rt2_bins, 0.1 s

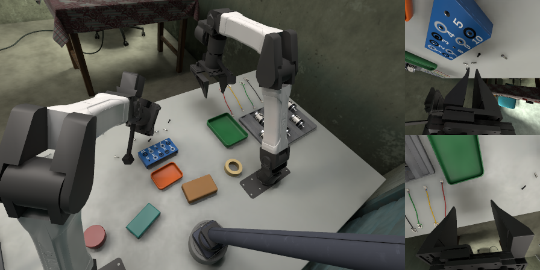R 399 -296 914, -7 2 -100, 6 100 2, 75. L 380 -20 850, 27 -57 -78, 83 55 -11, 13. Camera -52 176 1440, 44 -46 -77, -56 -81 16

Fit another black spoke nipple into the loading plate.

0 128 128 128 128 128 128 0 129 128 124 133 120 121 209
